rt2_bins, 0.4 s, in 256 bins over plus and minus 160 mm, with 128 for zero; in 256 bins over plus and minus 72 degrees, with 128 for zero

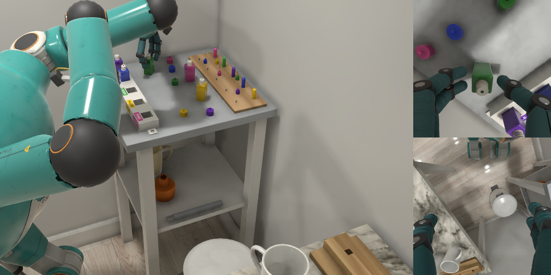R 299 -55 241, 0 0 -100, 0 100 0, 126, tips 0 -75 146, 12 74 147, -12 74 147. L 323 593 52, 0 -1 -100, -37 -93 1, 42, tips 0 30 145, 12 -29 147, -12 -29 147. Base. Camera 504 -875 847, 1 80 -60, 100 0 2

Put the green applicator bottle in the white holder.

0 128 128 128 128 128 128 0 128 128 128 128 128 128 128 128 128 128 128 128 128 128 128 197 128 121 128 128 135 128 128 134 128 128 128 128
